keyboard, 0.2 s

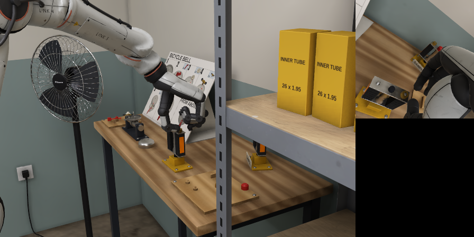R 3 384 1093, 0 100 0, 95 0 31, 9, tips 24 45 154, 25 89 156, 9 62 106, -14 57 94, -30 55 84. Camera 506, -1 30 95, 100 4 0

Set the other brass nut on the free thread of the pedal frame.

> d19 f13 s27 i1 e1
